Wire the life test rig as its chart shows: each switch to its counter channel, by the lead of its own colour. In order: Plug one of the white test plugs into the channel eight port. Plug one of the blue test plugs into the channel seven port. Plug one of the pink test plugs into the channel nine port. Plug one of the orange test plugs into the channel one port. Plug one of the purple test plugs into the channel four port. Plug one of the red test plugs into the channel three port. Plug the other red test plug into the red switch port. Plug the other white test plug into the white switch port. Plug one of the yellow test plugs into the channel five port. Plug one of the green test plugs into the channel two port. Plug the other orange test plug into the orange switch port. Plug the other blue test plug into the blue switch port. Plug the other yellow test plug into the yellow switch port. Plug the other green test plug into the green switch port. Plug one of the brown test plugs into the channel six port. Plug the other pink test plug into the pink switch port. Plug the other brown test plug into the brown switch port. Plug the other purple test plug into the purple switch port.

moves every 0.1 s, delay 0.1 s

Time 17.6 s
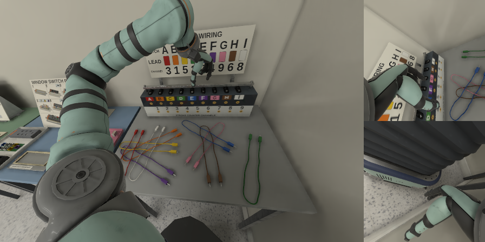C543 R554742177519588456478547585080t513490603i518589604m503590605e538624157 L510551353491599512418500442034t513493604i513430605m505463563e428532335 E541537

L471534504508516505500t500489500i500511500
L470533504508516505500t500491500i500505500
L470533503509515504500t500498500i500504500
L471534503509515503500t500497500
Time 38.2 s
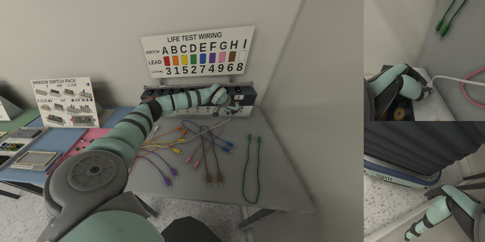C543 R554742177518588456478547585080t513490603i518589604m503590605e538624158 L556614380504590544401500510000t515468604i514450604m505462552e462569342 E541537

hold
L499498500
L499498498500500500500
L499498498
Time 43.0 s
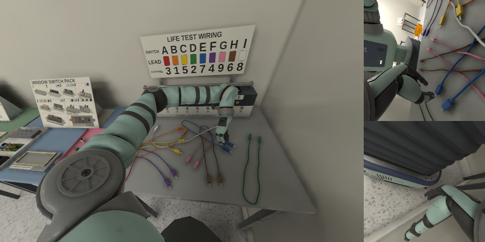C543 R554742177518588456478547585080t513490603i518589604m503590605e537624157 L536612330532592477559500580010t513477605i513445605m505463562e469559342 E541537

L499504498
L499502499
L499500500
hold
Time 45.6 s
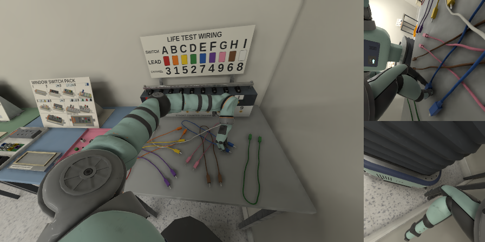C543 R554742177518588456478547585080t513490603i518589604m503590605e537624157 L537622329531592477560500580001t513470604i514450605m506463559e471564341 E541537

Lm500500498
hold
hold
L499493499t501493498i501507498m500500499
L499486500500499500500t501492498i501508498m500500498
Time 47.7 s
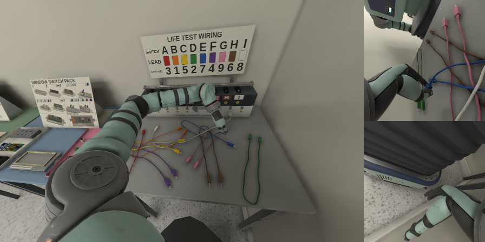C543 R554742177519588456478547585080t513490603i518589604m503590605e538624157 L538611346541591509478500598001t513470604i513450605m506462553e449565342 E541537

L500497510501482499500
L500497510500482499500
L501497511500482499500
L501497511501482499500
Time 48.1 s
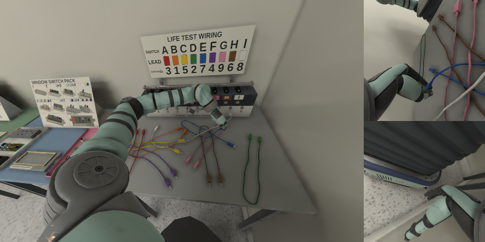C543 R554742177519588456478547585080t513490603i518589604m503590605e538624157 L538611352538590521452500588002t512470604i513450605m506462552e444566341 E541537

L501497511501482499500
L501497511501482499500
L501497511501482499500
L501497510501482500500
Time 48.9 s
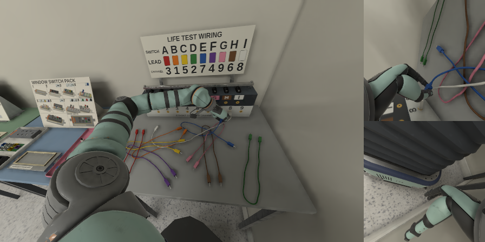C543 R554742177519588456478547585080t513490603i518589604m503590605e538624157 L539610363523589540413500549002t512470604i513450605m506462552e440564341 E541537

L502498512501482500500
L502499513501482499500t502490497i502510496
L502502513501485499500t502488496i502512495
L501505512501488500500t502486496i502513495
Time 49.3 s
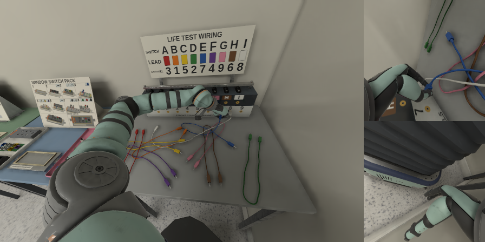C543 R554742177519588456478547585080t513490603i518589604m503590605e538624157 L539610369511588545403500524001t512470604i513451605m506462552e441565341 E541537

L501506510501493500500t502484494i502514494
L500506509501497500500t502486495i502513495
L500504505t501492498i501507498
L500502502
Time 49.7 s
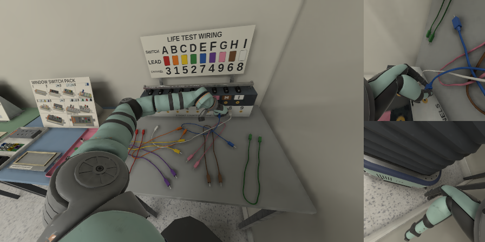C543 R554742177519588456478547585080t513490603i518589604m503590605e538624157 L540613374506588547401500512001t512470604i513451605m506462552e444567341 E541537

L500500501
Lt502492497
L500498499500499500500
hold
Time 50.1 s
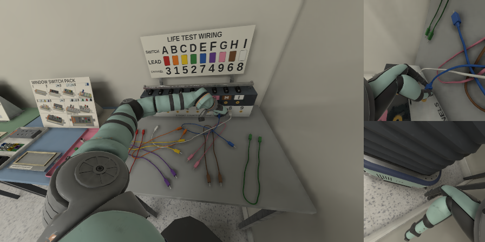C543 R554742177519588456478547585080t513490603i518589604m503590605e538624157 L540614375506588547401500512002t512470605i513450605m506462552e444568341 E541537

hold
hold
hold
L501499501498500500500
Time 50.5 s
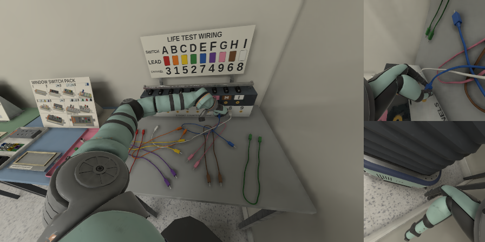C543 R554742177519588456478547585080t513490603i518589604m503590605e538624157 L540614375505588547401500511002t513470604i513450605m506462552e444568341 E541537

L501498503495500501500
L501498503495499501500
L501498502497499500500
L501498502
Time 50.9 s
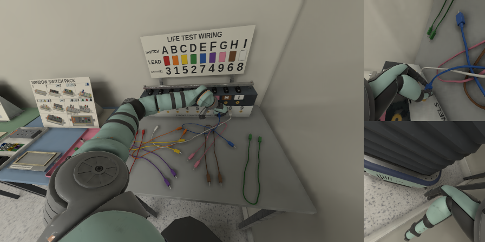C543 R554742177519588456478547585080t513490603i518589604m503590605e537624157 L540614377504591542401500510002t513470604i513450605m506462552e446567341 E541537

L500498503
L500499503500500500500
L500498502
L500498501
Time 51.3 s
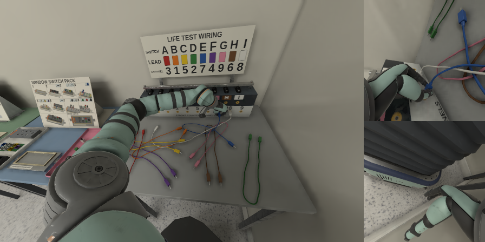C543 R554742177519588456478547585080t513490603i518589604m503590605e538624157 L541614378504591541401500511002t513470604i513450605m506462552e447567341 E541537

hold
Lt501490497i502510496
Lt500488497i502512496
Lt501484494i503516493m500500501
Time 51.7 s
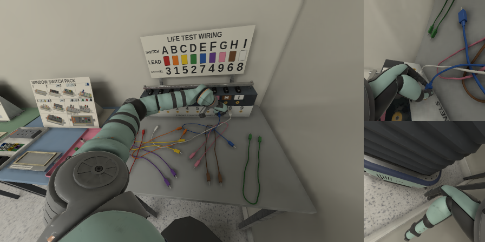C543 R554742177519588456478547585080t513490603i518589604m503590605e538624157 L541614378504591541401500511001t513470604i514451605m506462552e447567342 E541537

L499499500501500500500t503473487i505525486
L498499501503501500500t505464478i508534477
L499499504t505464478i507534477
L499499507
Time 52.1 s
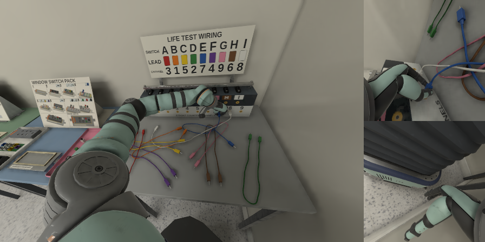C543 R554742177519588456478547585080t513490603i518589604m503590605e538624157 L540614379505590543401500511000t513469604i514451605m506462553e447568342 E541537

L499500509
L499500509
L498500511
L498500513
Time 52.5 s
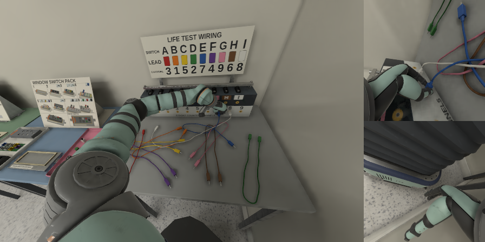C543 R554742178518588456478547585080t513490603i518589604m503590605e538624158 L541614382505590543401500512000t515469604i514451605m506462553e448568342 E541537

L498500512
hold
L499500505
L500499502
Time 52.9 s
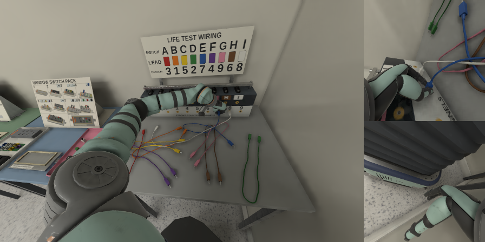C543 R554742178518588456478547585080t513490603i518589604m503590605e537624159 L541614383505590543401500512000t515468604i514451605m506462553e449568343 E541537

hold
hold
hold
L499499500
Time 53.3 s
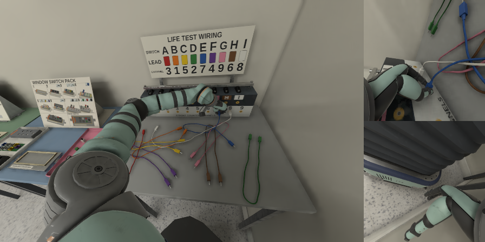C543 R554742177518588456478547585080t513490603i518589604m503590605e538624158 L541614382505590543401500512000t515469604i514451605m506462553e449568342 E541537

L499499497500500500500
hold
Lt504472485i505527485
Lt501490496i501510496
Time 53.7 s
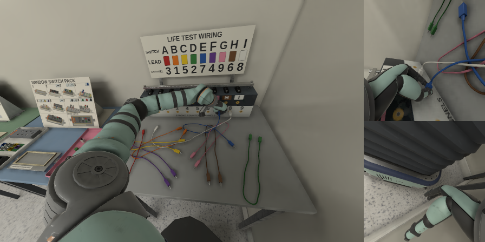C543 R554742177518588456478547585080t513490603i518589604m503590605e538624157 L541614381505590543401500512000t513469604i514451605m506462553e448568341 E541537

Lt500501500i500499500
L500498499t500501500
Lt501502500i501499500
Lt501502500i501499500
Lt500507500i500495500m500500501
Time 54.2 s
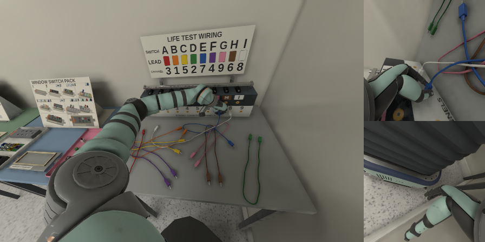C543 R554742177519588456478547585080t513490603i518589604m503590605e538624157 L541614381505590543401500512004t513472604i514448605m506462553e448568341 E541537

Li499493500m500501504
Li499495500m500502506
Li499499500m500501506
L499497498500501500500m500500505
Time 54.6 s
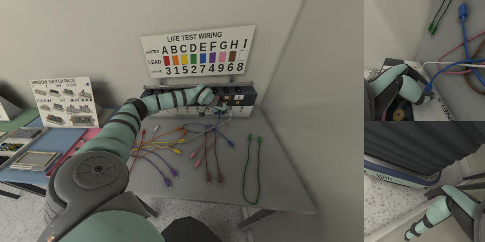C543 R554742177519588456478547585080t513490603i518589604m503590605e538624157 L541614381505590543401500512012t513478604i513442605m506464558e448568342 E541537

L498489493500502500500e498492502
L497482489500503500500e494488502
L495485486500509500500
L493490485500515500500
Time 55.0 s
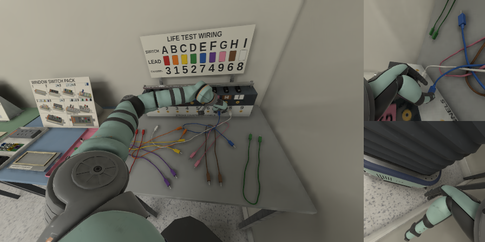C543 R554742177519588456478547585080t513490603i518589604m503590605e537624157 L540609378507590543401500516012t513478604i513443605m506463562e446564342 E541537

L493495486499518500500
L493498488499519500500
L493499489499519500500
L493499489499518500500
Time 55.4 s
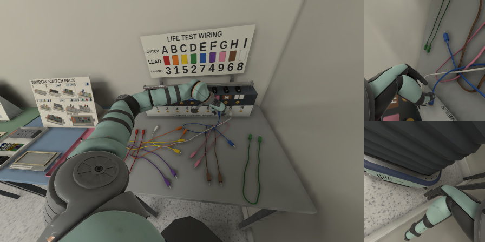C543 R554742177519588456478547585080t513490603i518589604m503590605e537624157 L537608372518590539409500542012t513478604i513443605m506463562e442563341 E541537

L493499489500518500500
L493499489500518500500
L493499488499518500500
L493499488500519501500
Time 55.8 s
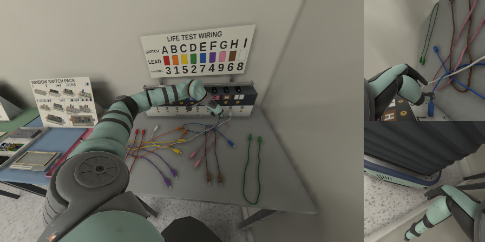C543 R554742177519588456478547585080t513490603i518589604m503590605e537624157 L535608367528590533424500565012t513478604i513443605m506463562e440564341 E541537

L493499489500519501500
L494499489499518500500
L494499489500518500500
L493499489500518501500
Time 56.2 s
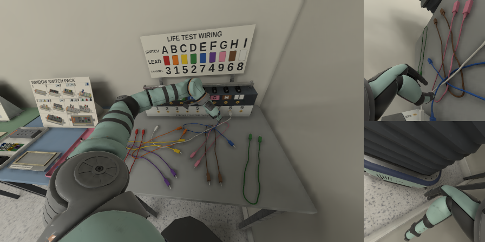C543 R554742177519588456478547585080t513490603i518589604m503590605e537624157 L532608363536590523445500584012t513478604i513443605m506463562e441564341 E541537

L493499490500518501500
L494499489500518500500
L494499489500518500500
L494499489500518501500
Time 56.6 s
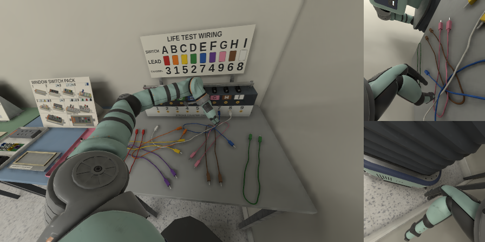C543 R554742177519588456478547585080t513490603i518589604m503590605e537624157 L529608358541590513470500596012t513478604i513443605m506463562e443563342 E541537

L494499489500518501500
L494499489500518501500
L494498489500518501500
L493499490500518501500
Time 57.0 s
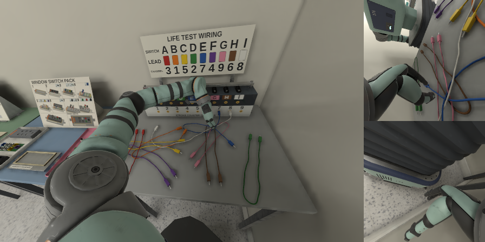C543 R554742177519588456478547585080t513490603i518589604m503590605e537624157 L527609353542591501498500600012t513478604i513443605m506463562e447561342 E541537

L494499489500518500500
L494499489500518500500
L494499489500518501500
L494499489500518501500
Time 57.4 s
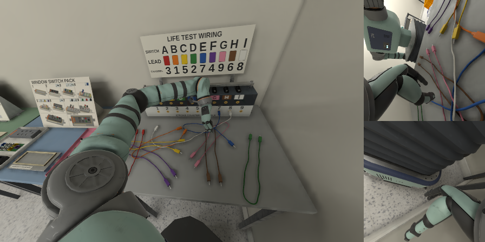C543 R554742177519588456478547585080t513490603i518589604m503590605e537624157 L524609349541591490525500597012t513478604i513443605m506463562e451559343 E541537

L495499489500518501500
L495499489500518501500
L494499489500519500500
L494499489500518500500
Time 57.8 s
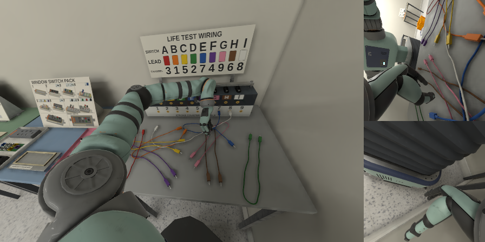C543 R554742177519588456478547585080t513490603i518589604m503590605e537624157 L521609344535591479551500586012t513478604i513443605m506463562e455556343 E541537

L494498489501518501500
L495498489501518501500
L495499488500518500500
L495499488500518500500
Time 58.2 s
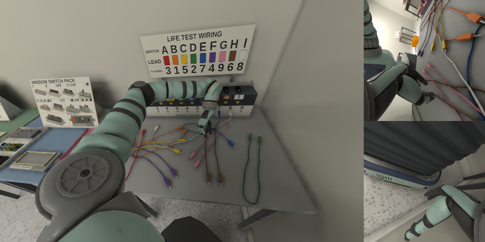C543 R554742177519588456478547585080t513490603i518589604m503590605e537624157 L519609339528591471573500569012t513478604i513443605m506463562e459553343 E541537

L495499489500518500500
L494499489500518501500
L494499489500518501500
L495499488501519500500
